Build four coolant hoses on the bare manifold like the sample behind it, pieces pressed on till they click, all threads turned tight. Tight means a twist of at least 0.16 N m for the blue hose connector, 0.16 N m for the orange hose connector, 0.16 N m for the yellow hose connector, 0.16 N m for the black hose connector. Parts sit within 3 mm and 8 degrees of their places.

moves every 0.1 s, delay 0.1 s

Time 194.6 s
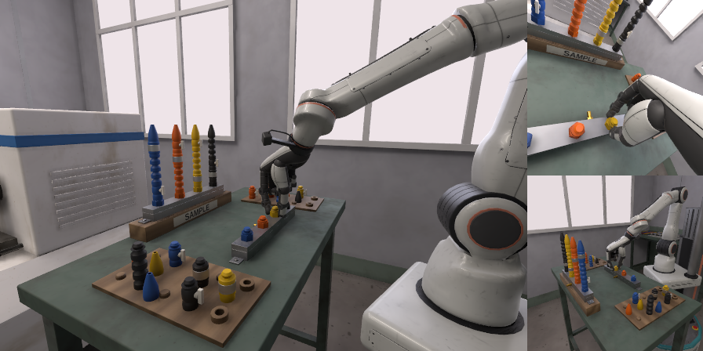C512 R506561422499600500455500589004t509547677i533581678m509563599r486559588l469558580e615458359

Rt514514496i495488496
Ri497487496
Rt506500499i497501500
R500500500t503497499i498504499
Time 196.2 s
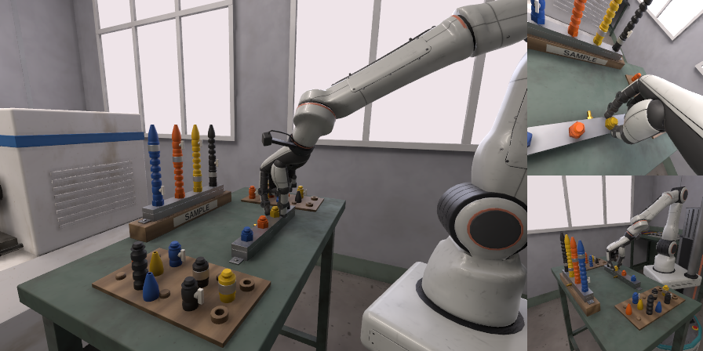C512 R507561422499600500455500589000t506550676i537577677m509563599r486559588l469558580e615458359

Rt514509497i493492496
Rt515510496i492492495
Rt515512496i493490495
Rt515514496i494489496
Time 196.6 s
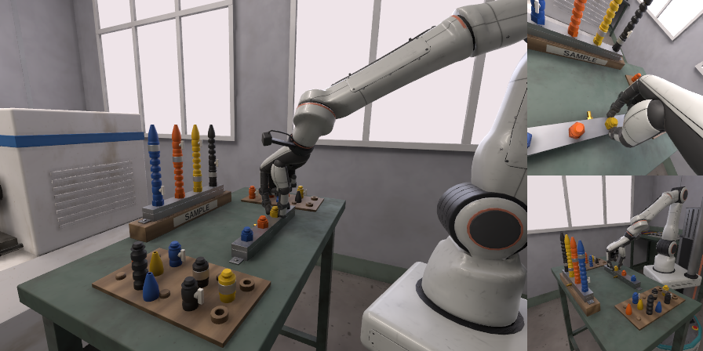C512 R506561422499600500455500589006t511545677i531582678m509563599r486559588l469558580e615458359

hold
Rt507501499i497501500
Rt505499499i499503500
Rt505497499i499505500
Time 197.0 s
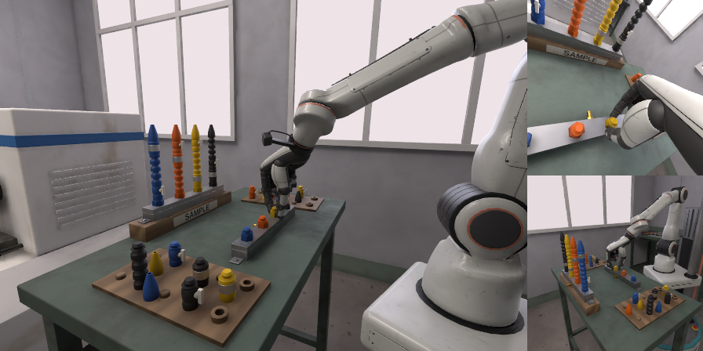C512 R507561422499600500455499589011t519542677i523586678m509563599r486559588l469558580e615458359

Rt499498500i502503500
Rt490500500i508501500
Rt483505500i515496500
Rt482509500i516492500
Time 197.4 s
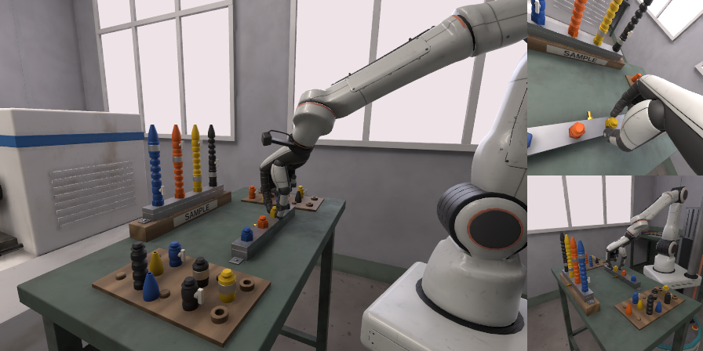C512 R506561422499600500455500589015t522540676i523590678m509563599r486559588l469558580e615458359

Rt489510500i510491500
Rt500511499i501490498
Rt508513499i494487497
Rt511513498i493487496
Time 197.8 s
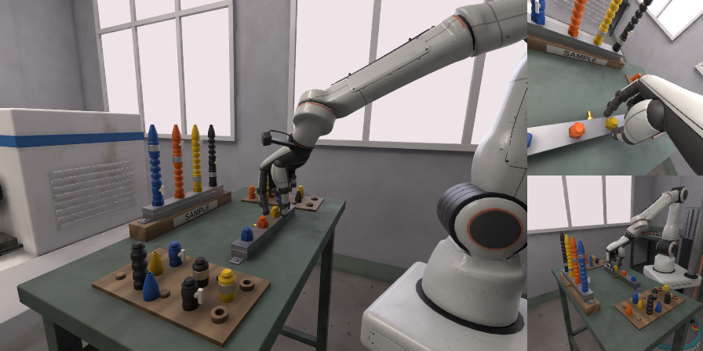C512 R506561422499600500455500589001t503549676i540580678m509563599r486559588l469558580e615458359

Rt512508499i495492497
Rt512508499i495493497
Rt513508498i494493496
Rt514509497i493493496
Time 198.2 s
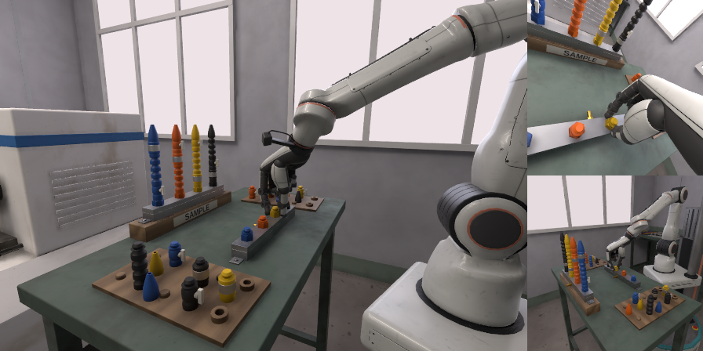C512 R507561422499600500455500589000t506549677i536578678m509563599r486559588l469558580e615458359

Rt515510497i493492496
Rt515511497i493491496
Rt514513496i494489496
Rt513515496i495488496
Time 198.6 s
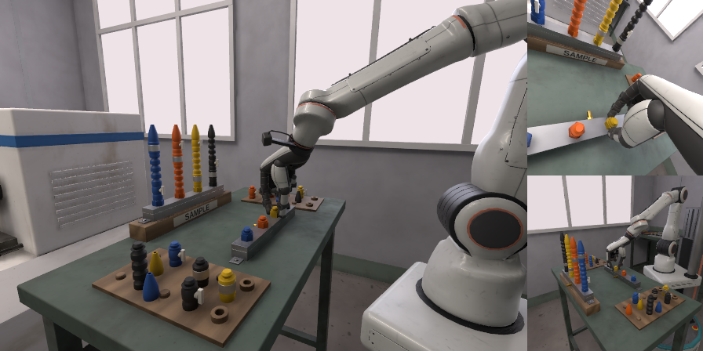C512 R506561422499600500455500589006t512545677i530583678m509563599r486559588l469558580e615458359

Rt511516495
Rt505500499i498502500
Rt505497499i500505500
Rt503497499
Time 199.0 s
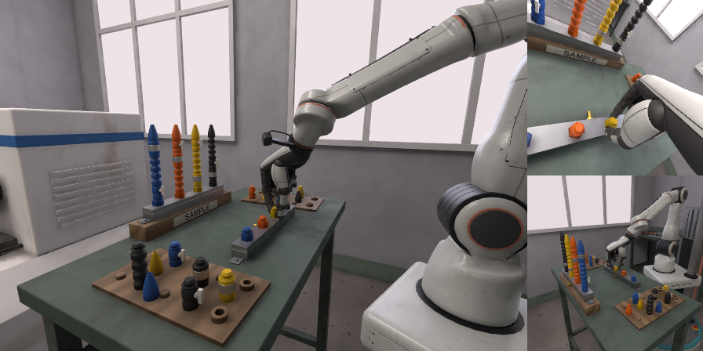C512 R506561422499600500455499589011t519542677i522585678m509563599r486559588l469558580e615458359

Rt495499500i506503500
Rt486503500i513498500
R501500500t482508500i517493500
Rt486510500i513491499
